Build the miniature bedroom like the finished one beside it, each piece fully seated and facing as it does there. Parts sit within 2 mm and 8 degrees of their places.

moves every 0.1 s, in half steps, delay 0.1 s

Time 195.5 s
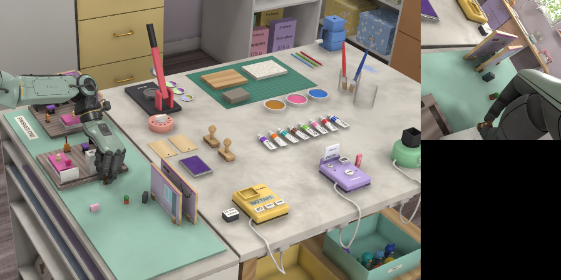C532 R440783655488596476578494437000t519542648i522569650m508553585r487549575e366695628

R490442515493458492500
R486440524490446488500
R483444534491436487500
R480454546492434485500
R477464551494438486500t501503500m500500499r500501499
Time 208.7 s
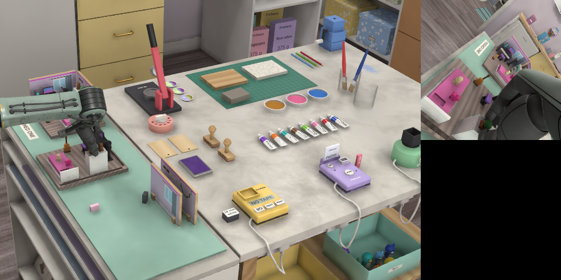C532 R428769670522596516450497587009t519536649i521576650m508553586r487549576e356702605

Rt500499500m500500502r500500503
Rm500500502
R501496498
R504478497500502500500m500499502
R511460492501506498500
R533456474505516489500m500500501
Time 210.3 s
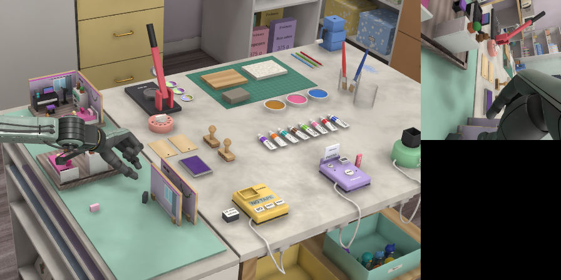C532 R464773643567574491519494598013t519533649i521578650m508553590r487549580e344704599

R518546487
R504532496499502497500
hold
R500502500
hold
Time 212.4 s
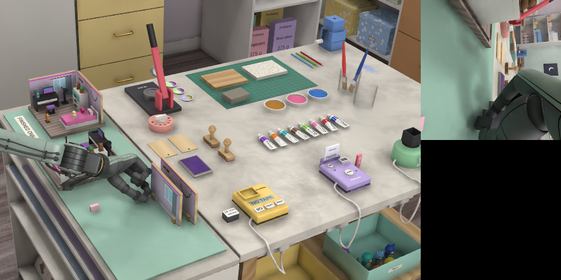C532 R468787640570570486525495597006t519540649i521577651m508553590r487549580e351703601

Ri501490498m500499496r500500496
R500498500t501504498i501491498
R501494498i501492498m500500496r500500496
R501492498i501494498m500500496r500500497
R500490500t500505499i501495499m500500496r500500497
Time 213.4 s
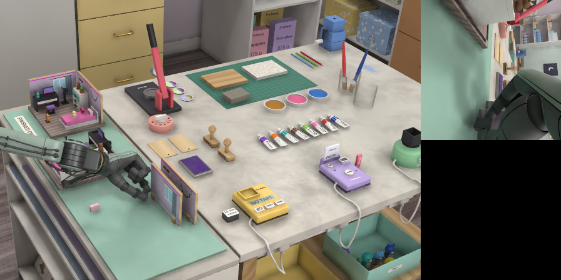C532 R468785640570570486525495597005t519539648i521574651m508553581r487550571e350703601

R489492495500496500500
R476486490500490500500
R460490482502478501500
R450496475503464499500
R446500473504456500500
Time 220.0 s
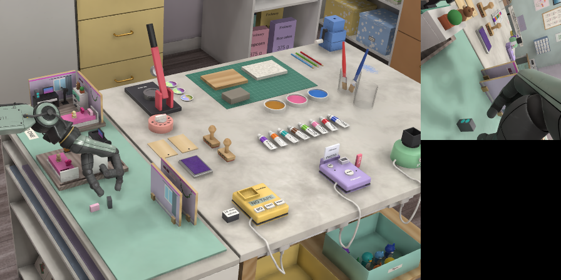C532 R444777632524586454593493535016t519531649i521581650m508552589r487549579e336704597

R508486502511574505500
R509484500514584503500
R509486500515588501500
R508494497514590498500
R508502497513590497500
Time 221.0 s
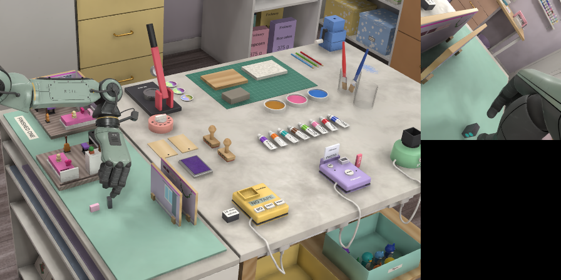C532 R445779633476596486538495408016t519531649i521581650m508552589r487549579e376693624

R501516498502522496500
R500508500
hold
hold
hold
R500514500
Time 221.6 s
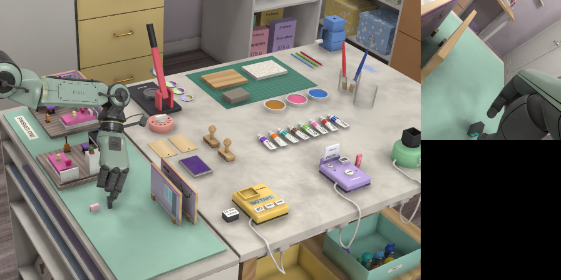C532 R445781633477597489529496404016t519531649i521581650m508552589r487549579e380691625

R499528502501500503500
R499528502
R500520500
R498512499
hold
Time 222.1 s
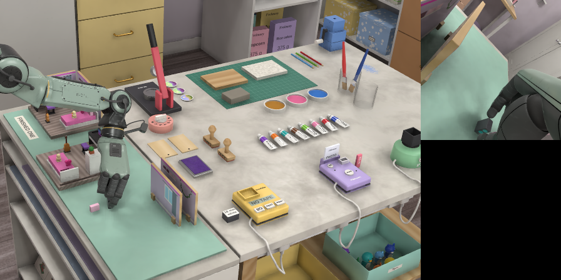C532 R445786633475596489529496404016t519531649i521581650m508552589r487549579e384688628

hold
Rt500502500
Rt500505500i500497500
hold
Rt500504500i500496500
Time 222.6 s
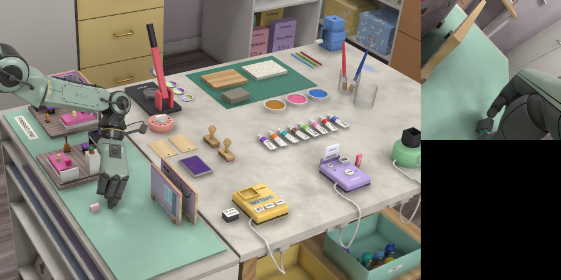C532 R445787633476596489529496404013t520534649i521580650m508552589r487549579e384688628

Rt500504500i500496500
Rt500504500
Rt500504500i500496500
Rt500504500i501496500
Rt500502499i500498499
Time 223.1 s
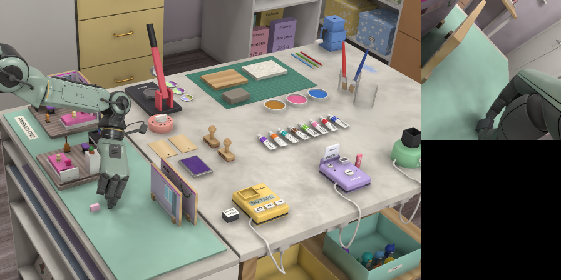C532 R445787633476596489529496404005t520539649i521575650m508552589r487549579e384688628

Rt500504499i500496499m500500497r500500497
Rm500500496r500500496
R502496501t501506499i501495499
R502490501m500500496r500500497
R501490498i501495499m500500496r500500497
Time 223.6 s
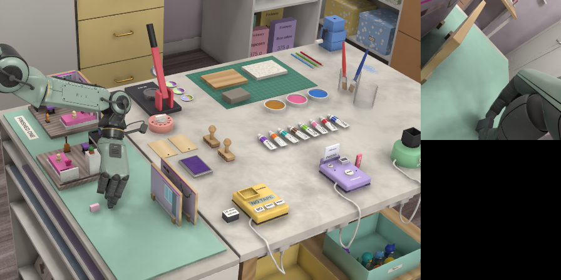C532 R445786633476596489529496404005t520540649i521575650m508552585r487549576e384688628

R499492497t500505499m500500496r500501497
R498494499
hold
Rm500501499r499501499
hold
R501498503
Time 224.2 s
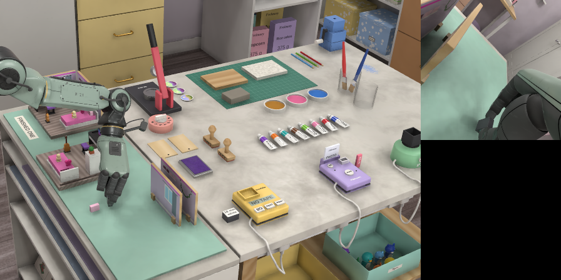C532 R445785633476596489529496404005t520540649i521575650m508553581r486550572e382689627

R505486516
R509472536500494500500
R514464563497478501500
R515464583496464500500
R511462595496450500500
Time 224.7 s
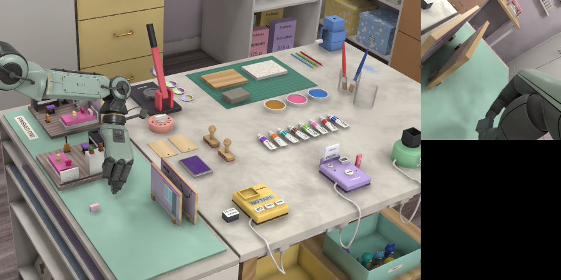C532 R448778643477596485539495408005t520540649i521575650m508553580r486550572e382687630

R502462595496442500500
R495462591496438500500
R490464587496434500500
R483464583496432498500
R475466581496432498500
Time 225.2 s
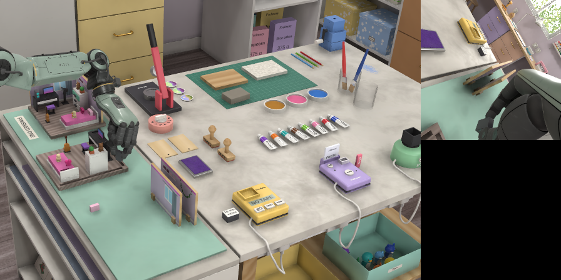C532 R447767670493595469587491451005t520540649i521575650m508553580r486550572e369691636

R469468581495432497500
R464470578496432496500
R455474576497434496500
R449480575499436497500
R440492575500438496500
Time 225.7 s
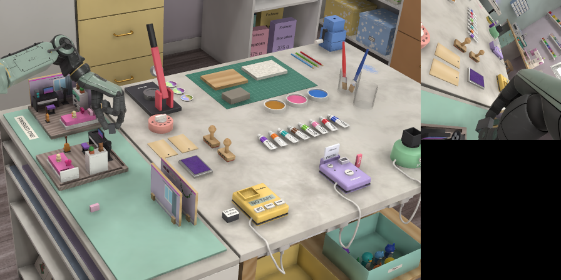C532 R439759690514593467599487508005t520540649i521575650m508553580r486550572e357697631

R433506572500444496500
R439530559502456496500
R454550544501468498500
R473554522502484501500t501505499
R488546510
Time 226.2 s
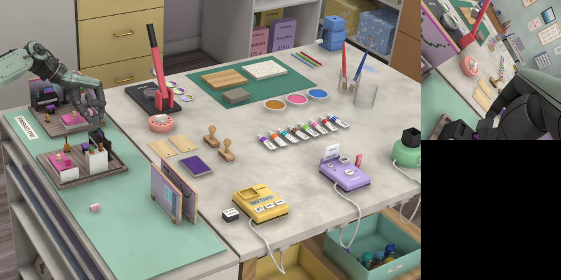C532 R424765707531592475586484548005t520540649i521575650m508553580r486550572e349700625

R496528503502500501500
R500508500
hold
hold
R501506498
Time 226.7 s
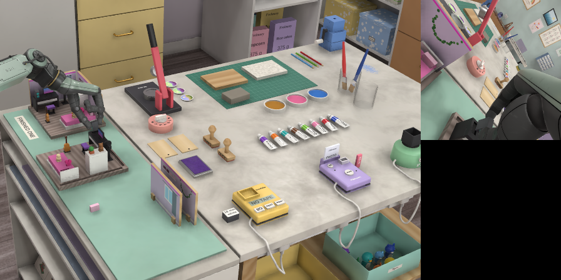C532 R423770707531592476586484548005t520540649i521575650m508553580r486550572e349699626

R501512498499498502500
R501510498
R500506500
R497502501502500501500
R497502501502500505500
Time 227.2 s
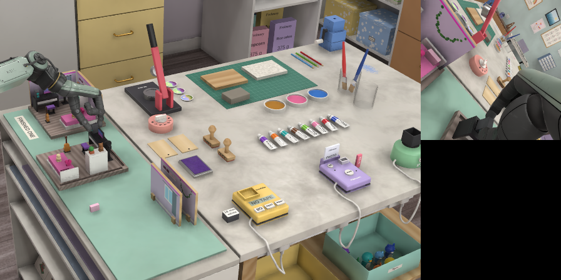C532 R423772707530592476586485549005t520540649i521575650m508553580r486550572e349699626

R504504497503500513500
R510502498504500520500
R510504498505500518500
R507504499504500511500
R503504499502500505500
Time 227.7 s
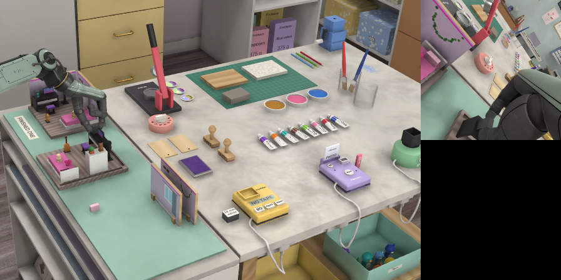C532 R424773707518596479587495549005t520540649i521575650m508553580r486550572e351699626

hold
hold
Rt501504499i500496499
Rt500501500i500499500
Rt500499500i500501500
hold
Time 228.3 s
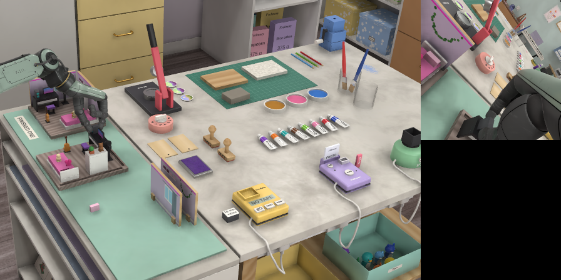C532 R424774707516596479587496549007t520539649i521576650m508553580r486550572e352699626

R500500500t500499500i500501500
Rt500499500i500501500
Rt500497500i499503500
Rt500492500i499506500m500500502r500499502
Rt500490500i499508500r500499505
Rm500500503r500499506
Ri500502500m500500503r501499505
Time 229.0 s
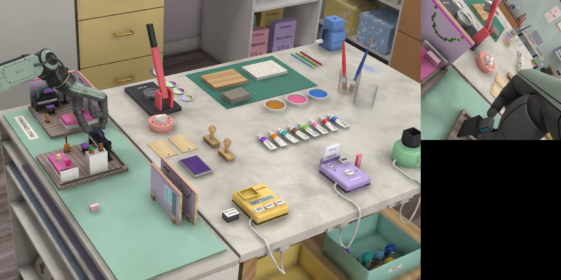C532 R424774707516596479587496549019t519530649i520583650m508553582r486549575e351699626

Rr501499503
Rm499500503
Rr500500501
R501496498m500500503
R501480494
R501460485m500500502
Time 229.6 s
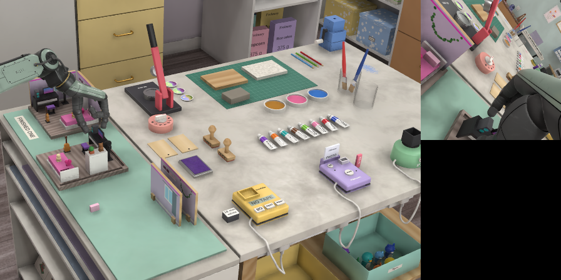C532 R425772707517596479587495549022t519528649i520584650m508553587r487549579e351699625

R504448460m500500502
R508444430498500499500
R512458403495500497500m500499501
R514478386491498496500
R516494378487498494500
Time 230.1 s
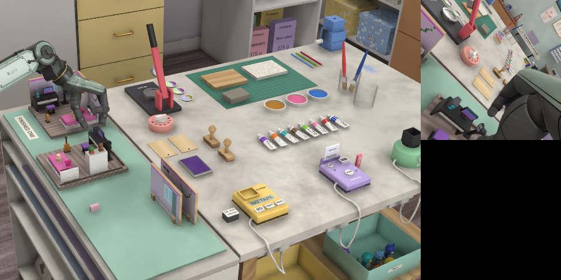C532 R427760686519595477587495550021t519528649i520584650m508552589r487549579e344703609

R515502380486498493500
R514508382484498492500
R514512382484500492500
R514520382485500490500
R515530385487498491500
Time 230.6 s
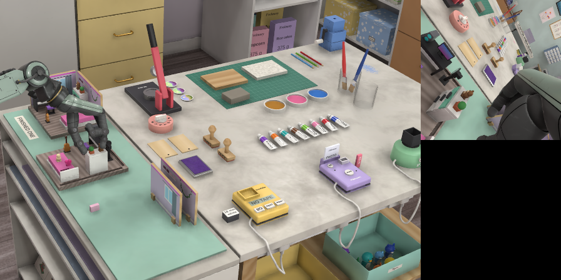C532 R432762652526590465586496552021t519528649i520584650m508552589r487549579e332704593

R514546391487498494500
R512560403491498496500
R509570428496500496500
R505572453
R503560477
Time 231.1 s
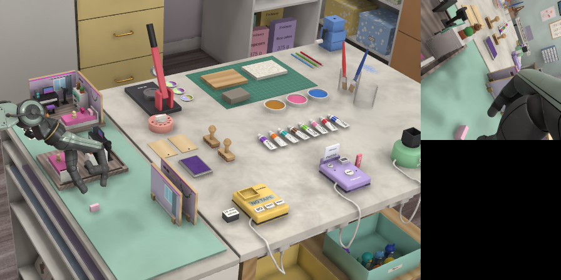C532 R434778629529587460585496553021t519528649i520584650m508552589r487549579e324703590

R502544492
R501522498
R500506500
hold
hold
R497510501498498499500
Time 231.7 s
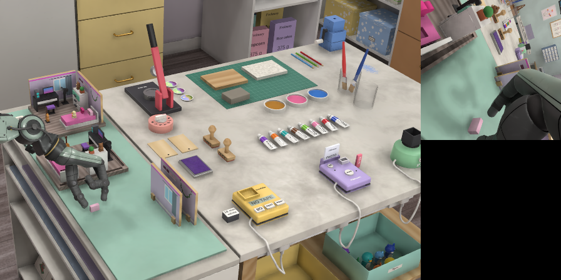C532 R435784628529587460585496553021t519528649i520584650m508552589r487549579e325703591

R497520501498496499500
R500522500
R500518500
hold
R500502500
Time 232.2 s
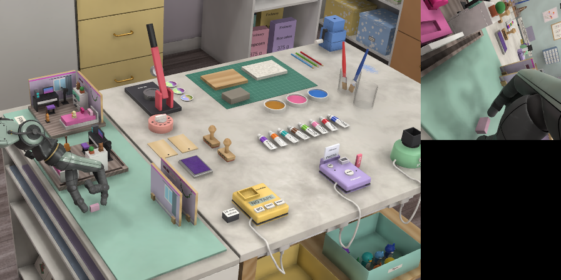C532 R434788628530586460584496554021t519528649i520584650m508552589r487549579e326704591

hold
hold
Rt500505500i500495500
Rt500507500i500494500
Ri500493500
Rt500506500i501493500
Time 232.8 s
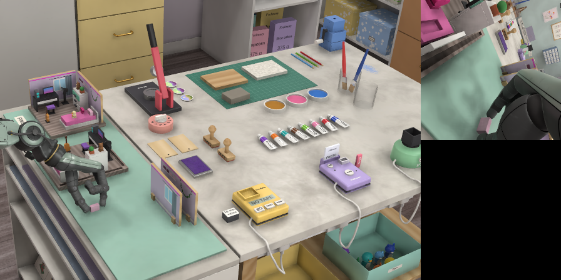C532 R434788628530586460584496554014t520533649i520580651m508552589r487549579e326704591

Rt500505500i501493500
Rt500502499i500497499
Rt501506498i501494498m500500498r500500498
Rm500500496r500500496
R500498500t501508498i501493498
R500494500m500500496r500500496
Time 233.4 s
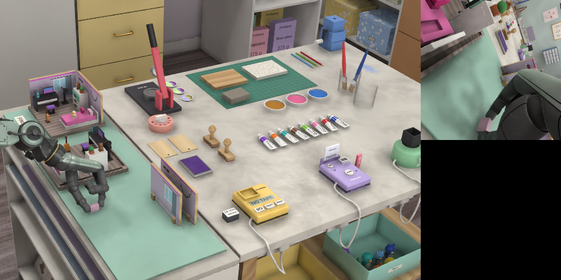C532 R434788628530586460584496554010t520535649i521576650m508552587r487549577e326704591

R500490500
R500490500m500500496r500501497
R500492500
hold
Rm500501498r500501499
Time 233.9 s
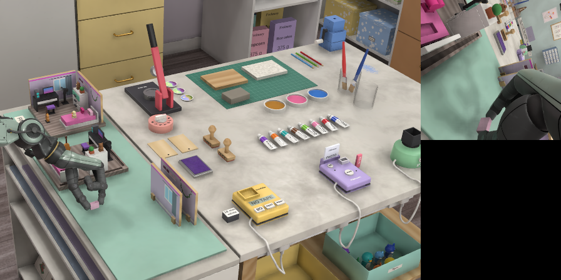C532 R434786628531586460584496554010t520535649i521576650m508552581r487550572e325703591

hold
hold
R489486513
R477470529
R464466545497500496500
R456468556496502494500
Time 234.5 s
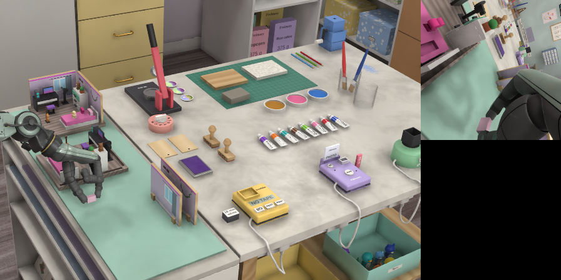C532 R431782632531586459584495554010t520535649i521576650m508553580r487550572e324703589

R452470561495502493500
R452472561496502491500
R455474560495504488500
R455474558494504490500
R450484565495502493500
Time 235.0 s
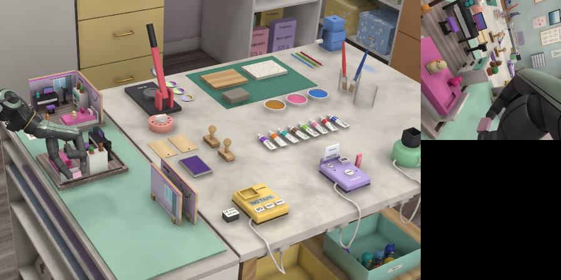C532 R418773649538580454585490552010t520535649i521576650m508553580r487550572e328703585

R446498569496502494500
R461516552497502496500
R480530526
R493526510499500502500
hold
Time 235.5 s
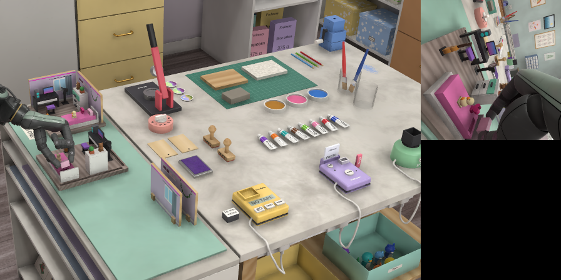C532 R408776661541577451585487552010t520535649i521576650m508553580r487550572e335704593

hold
R502504501503502504500
R502510501
R502510501501502503500
R500508500
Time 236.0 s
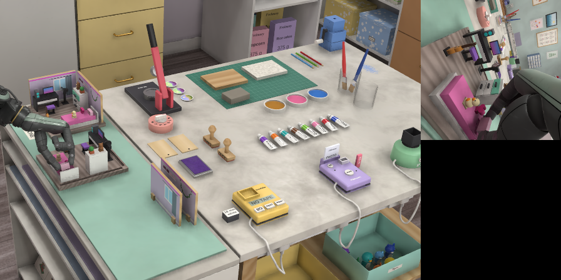C532 R409778662539579452586489551010t520535649i521576650m508553580r487550572e335704594

R498504499501500503500
R496500500502500505500
R501502498504500511500
R505504498505500516500
R507502499506500514500
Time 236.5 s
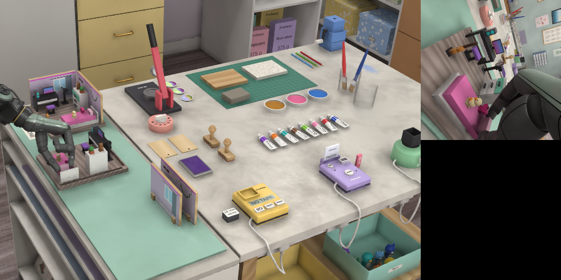C532 R408779661532583454586494550010t520535649i521576650m508553580r487550572e335704594

R505500498504500509500
R503500499502500505500
hold
hold
Rt501505499i501495499
Rt500502500i500498500
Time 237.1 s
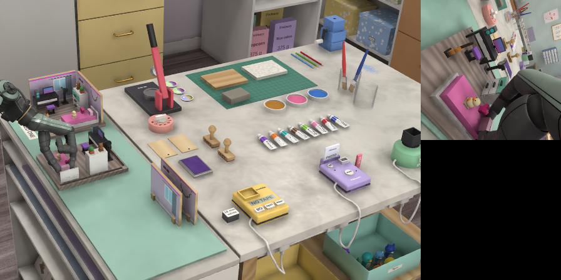C532 R409780661528585456587497550010t520535649i521576650m508553580r487550572e334704593

Rt500499500i500501500
hold
Rt500499500i500501500
Ri500501500
Rt500497500i499504500
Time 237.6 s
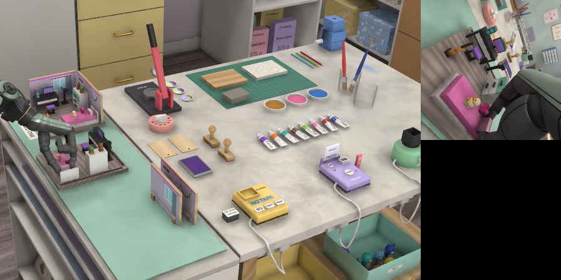C532 R409780661528585456587497550013t519533649i521577650m508553580r487550572e334704593

Rt500494500i499507500m500500502r500499502
Rt500496500r500499505
Ri499503500m500500503r500499506
Rt500501500i500500499m500500503r500499505
Rr500499503
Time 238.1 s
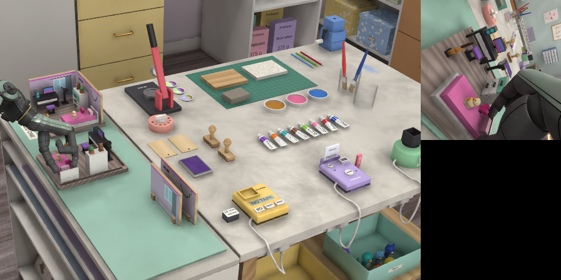C532 R409780661528585456587497550020t519529649i520584650m508553582r487549577e334704593

R500498500i500499500m500500503
R500494500r500500501
R500488500m499500503
R500484500m499500503
R500486500
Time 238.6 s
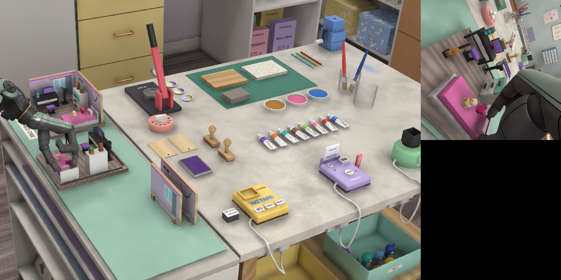C532 R409778661528585456587497550019t519530649i520583650m508553586r487548579e334704593

R500492500m500500502
Rm500500502
hold
hold
R506480496t500505500i500495500
R519458494502500501500t500506500i501494500
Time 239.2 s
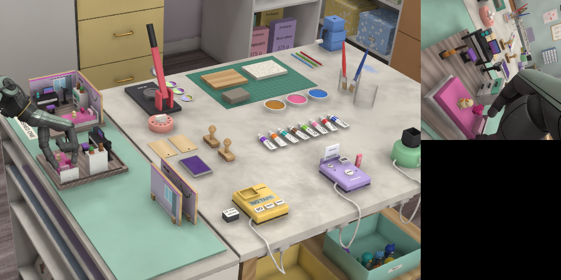C532 R409776661528585456587497550019t519530649i520583650m508553589r487548579e334704592

R545452486509500504500t500506500i501494500
R570454477513500509500t500503499i500496499
R580464473517500511500t500501500i500498500
R580476473520502510500t500502499i500497499
R578484474520502510500t500505499i501495499m500500497r500500498
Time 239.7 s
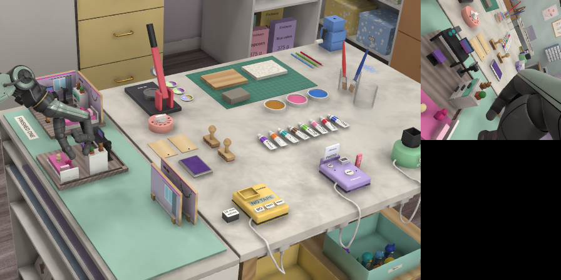C532 R423765657522591464587498550009t520536649i521576650m508553589r487548579e332704592

R578486474521500511500t500501500i500499500m500499500r500500501
R580488473523502512500t500501500i500499500m500499500r499500500
R583490472523502512500t500497501i500503501m500500502r500500501
R588488472525502512500t500499500i500501500
R591486469529502514500t500499500
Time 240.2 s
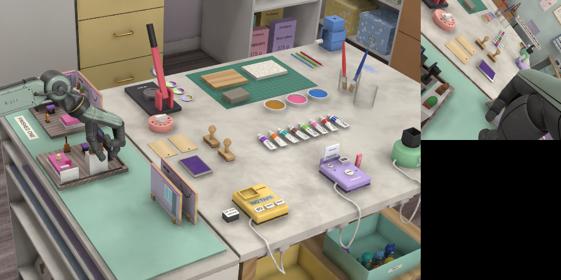C532 R444762650511598484588498548005t520538648i521574650m508552589r486548579e339704599

R600486465530502515500
R608486462530502515500
R607486464529502514500
R605486465527502513500
R597490468521502508500
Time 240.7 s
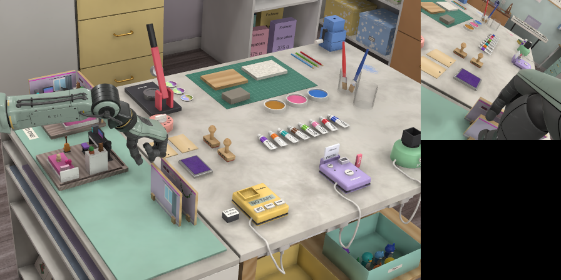C532 R475758641494599515589498546007t520537648i521575650m508552590r487548579e372698602

R588498472513502504500
R563510480507502504500
R537522489
R515524496
hold
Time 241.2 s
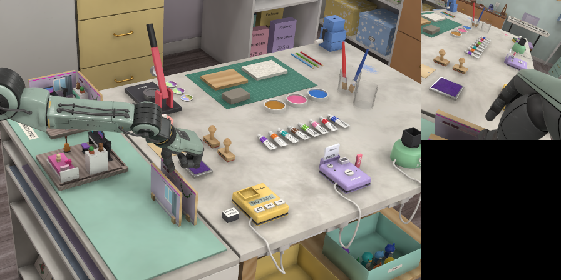C532 R492760636490596524589498545007t520537648i521575650m508552590r487548579e389690600

hold
hold
R500502500
R500514500501500498500
R500526500
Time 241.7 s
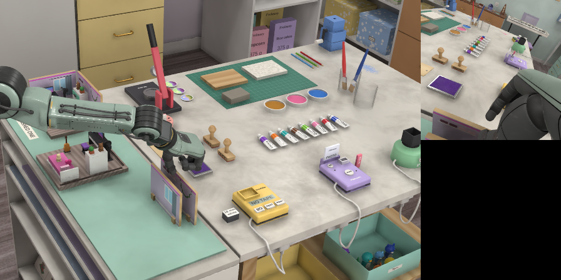C532 R493761636490597524589498545007t520537648i521575650m508552590r487548579e390689600

R499526502
R500520500
R500512500
hold
hold
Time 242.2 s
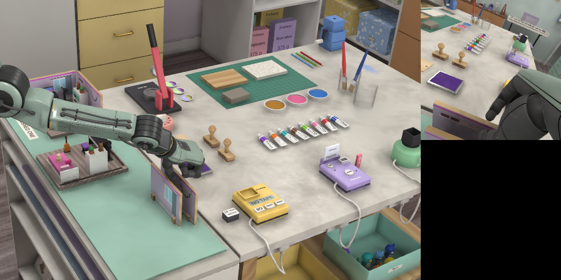C532 R493767636491597524589497545007t520537648i521575650m508552590r487548579e391688600

hold
Rt500501500
Rt500504500i500497500
hold
Rt500504500i500496500
Rt500504500i500496500
hold
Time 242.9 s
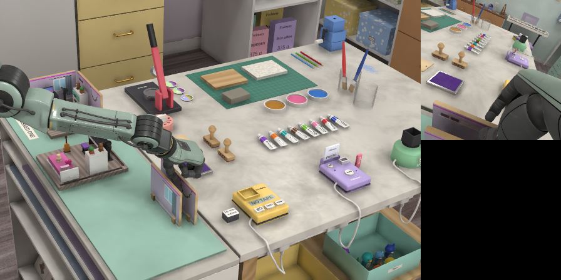C532 R493767636491597524589497545002t520541648i521572650m508552590r487548579e391688600

Rt500504500i501496500
Rt500504500i501496500
Rt499500500i499500500
Rt500503499i500497499m500500499r500500499
Rt501507497i501493497m500499496r500500496
hold
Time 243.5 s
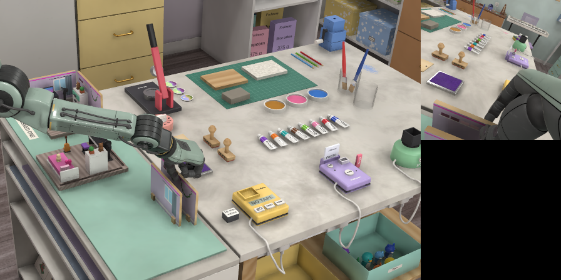C532 R493767636491597524589497545000t519544649i522569650m508552590r487548579e391688600

R500498500t501507498i501493498m500500496r500500496
R500488500m500500496r500500497
R498478499m500500496r500500497
R498474499m500500496r500501497
R500474500m500500496r500501497
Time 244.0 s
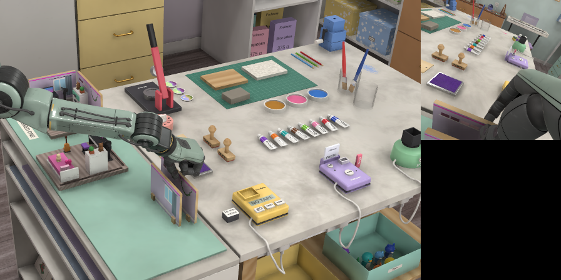C532 R493764636491597524589497545000t520545648i522568650m508552583r487549573e389689600

R502484501
Rm500500496r500501497
hold
R500498500
R500494500m500501498r499501498
